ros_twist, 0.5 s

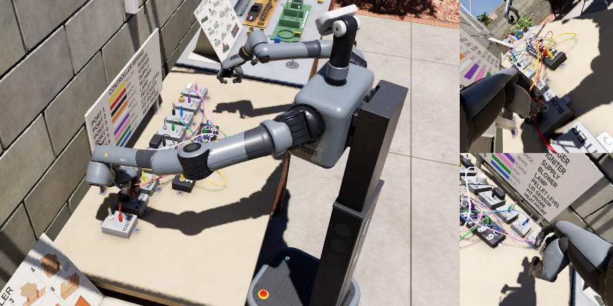R 562 -219 194, 0 0 -100, 91 42 0, 9, tips 17 28 107, 26 64 109, 6 44 75, -13 41 66. L 568 415 81, -1 -11 -99, -11 99 -10, 3, tips 18 -36 123, 24 -57 125, 6 -55 125, -14 -43 57. Base. Camera -343 1288 1361, 38 -64 -66, -85 -53 3

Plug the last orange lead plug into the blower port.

right_twist: {linear: {x: 0.000, y: 0.000, z: 0.000}, angular: {x: 0.00, y: 0.00, z: 0.00}}
right_gripper: {position: 0.010}
right_thumb: {thumb_x: 0.000, thumb_y: 0.000, thumb_z: 0.000}
right_index: {index_x: 0.000, index_y: 0.000, index_z: 0.000}
right_middle: {middle_x: 0.000, middle_y: 0.000, middle_z: 0.000}
right_ring: {ring_x: 0.000, ring_y: 0.000, ring_z: 0.000}
left_twist: {linear: {x: 0.004, y: 0.001, z: -0.012}, angular: {x: -0.04, y: -0.02, z: 0.00}}
left_gripper: {position: 0.000}
left_thumb: {thumb_x: 0.000, thumb_y: 0.000, thumb_z: 0.000}
left_index: {index_x: 0.000, index_y: 0.000, index_z: 0.000}
left_middle: {middle_x: 0.000, middle_y: 0.000, middle_z: 0.000}
left_ring: {ring_x: 0.000, ring_y: 0.000, ring_z: 0.000}
cmd_vel: {linear: {x: 0.000, y: 0.000}, angular: {z: 0.000}}
